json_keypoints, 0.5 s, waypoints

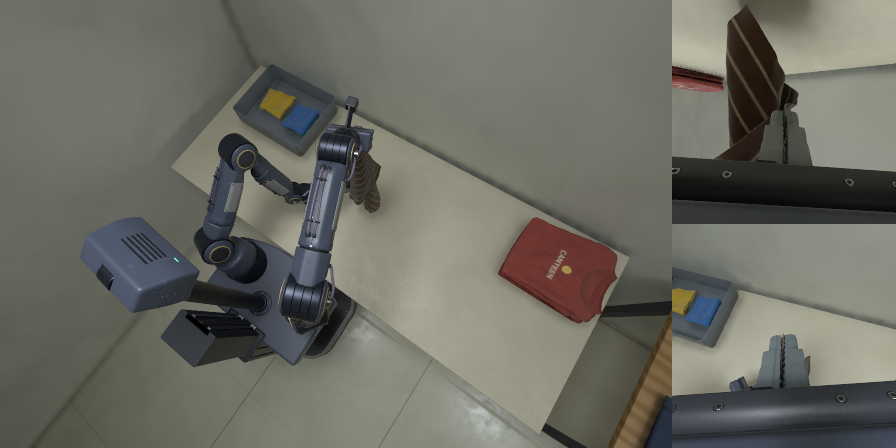R 548 -88 608, 67 25 -70, 34 -94 0, 2. L 528 -10 165, 67 -61 -42, 68 73 1, 2. Base. Camera 151 -401 1341, 19 27 -94, 56 -82 -13
{"right": {"points": [467.9, -117.6, 692.4, 544.2, -77.6, 608.1, 551.8, -98.2, 608.0]}, "left": {"points": [447.7, 63.1, 215.8, 535.2, -2.2, 164.8, 520.3, -18.4, 164.7]}, "base": [0.0, 0.0, 0.000]}

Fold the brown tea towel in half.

{"right": {"points": [468.2, -136.5, 690.2, 540.0, -86.1, 607.6, 550.0, -104.9, 607.6]}, "left": {"points": [433.2, 107.7, 238.9, 511.4, 36.7, 181.2, 496.6, 23.2, 181.1]}}
